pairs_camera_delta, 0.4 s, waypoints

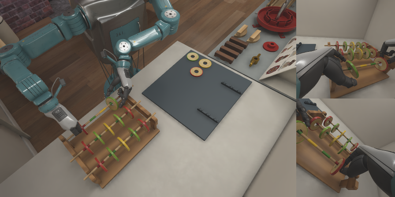R -274 122 708, 7 55 83, 71 56 -43, 0, tips 15 36 124, 16 54 126, 6 45 66. L -142 3 779, -50 83 25, -71 -56 43, 47, tips 15 -4 125, 16 -89 126, 7 -43 71. Base. Camera 742, -7 -56 -83

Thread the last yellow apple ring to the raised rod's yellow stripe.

R: position x=+2 y=-2 z=+1 thumb thumb_x=+0 thumb_y=+5 thumb_z=-2 index index_x=+1 index_y=-6 index_z=-2 middle middle_x=+0 middle_y=+0 middle_z=+0 | L: position x=+8 y=-19 z=-12 rotation rx=+1.4 ry=-0.2 rz=-1.7 grip=+1 thumb thumb_x=+0 thumb_y=+0 thumb_z=+0 index index_x=+0 index_y=+0 index_z=+0 middle middle_x=+0 middle_y=+0 middle_z=+3 | base forward=+0 left=+0 turn_left=+0.0
